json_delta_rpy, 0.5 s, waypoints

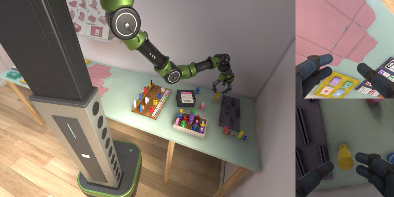R 370 -772 101, 1 6 -100, 24 97 6, 35, tips 0 -27 146, 12 25 146, -12 25 147. L 378 428 194, 17 23 -96, -28 94 17, 39, tips 0 29 145, 12 -27 146, -12 -27 146. Base. Camera -541 -443 792, 73 15 -67, 19 -98 -1

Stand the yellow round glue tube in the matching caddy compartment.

{"right": {"position": {"x": -0.2, "y": -0.7, "z": -10.7}, "rotation": {"roll": -0.1, "pitch": 0.0, "yaw": 0.0}, "grip": 0.27, "thumb": {"thumb_x": 0.0, "thumb_y": 1.9, "thumb_z": 0.0}, "index": {"index_x": 0.0, "index_y": -1.9, "index_z": 0.0}, "middle": {"middle_x": 0.0, "middle_y": -2.4, "middle_z": 0.0}}, "left": {"position": {"x": -0.2, "y": 0.1, "z": 0.1}, "thumb": {"thumb_x": 0.0, "thumb_y": 0.2, "thumb_z": 0.1}, "index": {"index_x": 0.0, "index_y": -0.3, "index_z": 0.1}, "middle": {"middle_x": 0.0, "middle_y": -0.3, "middle_z": 0.1}}, "base": {"forward": -0.1, "left": 0.0, "turn_left": 0.0}}
